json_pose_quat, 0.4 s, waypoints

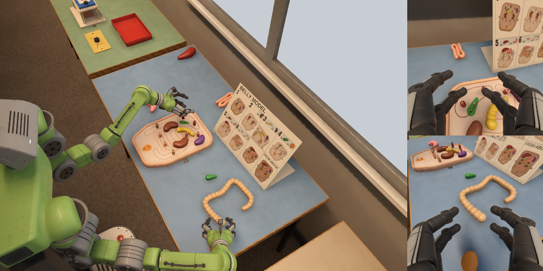R 537 -296 97, 38 68 -63, 87 -49 0, 57, tips 18 -37 147, 18 36 147, -18 37 146, -18 -37 146. L 706 289 141, 79 -16 -59, -20 -98 -1, 82, tips 18 49 147, 18 -49 147, -18 -23 147, -18 22 147. Base. Camera 247 -694 1316, 30 53 -79, 87 -49 0
{"right": {"position": [0.537, -0.296, 0.097], "rotation": [0.218, -0.778, -0.457, -0.373], "gripper": 0.057, "thumb": [0.018, -0.037, 0.147], "index": [0.018, 0.036, 0.147], "middle": [-0.018, 0.037, 0.146], "ring": [-0.018, -0.037, 0.146]}, "left": {"position": [0.706, 0.289, 0.141], "rotation": [0.044, 0.886, -0.092, 0.453], "gripper": 0.082, "thumb": [0.018, 0.049, 0.147], "index": [0.018, -0.049, 0.147], "middle": [-0.018, -0.023, 0.147], "ring": [-0.018, 0.022, 0.147]}, "base": [0.000, 0.000, 0.000]}

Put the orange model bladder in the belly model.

{"right": {"position": [0.487, -0.354, 0.087], "rotation": [0.194, -0.804, -0.418, -0.375], "thumb": [0.018, -0.036, 0.147], "index": [0.018, 0.037, 0.147]}}
